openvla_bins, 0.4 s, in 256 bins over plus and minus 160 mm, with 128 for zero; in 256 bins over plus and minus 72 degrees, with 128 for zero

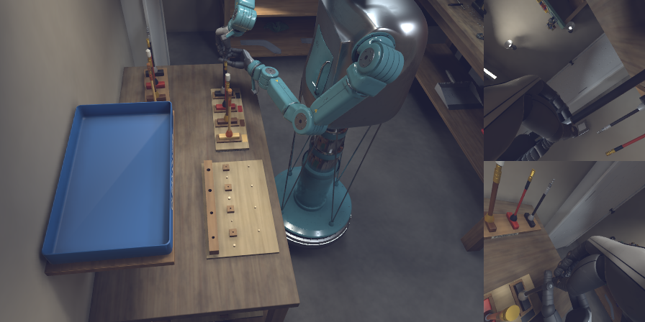R -70 -423 1470, -4 64 77, -56 -65 52, 1, tips 14 39 124, 23 52 124, 6 56 125. L -76 -419 1507, -99 -14 7, -16 83 -54, 3, tips 11 -23 125, 20 -39 111, 5 -41 111. Base. Camera 1104, 4 -63 -77

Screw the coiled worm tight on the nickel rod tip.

128 128 128 128 136 139 0 128 128 128 128 128 128 128 128 128 128 128 128 128 128 128 0 128 128 128 128 128 128 128 128 128 128 128 128
